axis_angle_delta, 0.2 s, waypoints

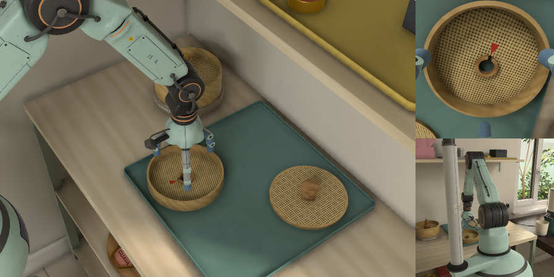R 484 -91 82, -1 1 -100, 50 87 0, 133, tips 0 -75 147, 64 37 147, -64 37 146. Base. Camera -1 -855 1122, 40 55 -73, 81 -59 0

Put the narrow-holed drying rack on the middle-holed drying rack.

position: -0.1 -0.1 -0.1; gripper: 13.3; thumb: 0.0 0.0 0.0; index: 0.0 0.0 0.0; middle: 0.0 0.0 0.0
base: 0.0 0.0 0.0
